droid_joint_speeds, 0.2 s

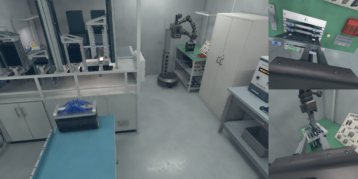R joints 72 69 -92 132 -9 4 -110, 439 -153 382, 30 91 -30, 95 -32 0, 42. L joints 121 -3 -127 99 -48 25 11, 498 24 343, 0 0 -100, 1 -100 0, 23. Torso joints 943. Base. Camera -1267 -3736 1252, 8 86 -51, 99 -10 -1

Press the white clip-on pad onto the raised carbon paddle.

[0.00, 0.00, 0.00, 0.01, 0.00, -0.01, 0.00, 0.62, -0.46, 0.00, 0.01, -0.06, -0.12, -0.41, -0.09, 1.00, 0.000, 0.000, 0.000, 0.00]
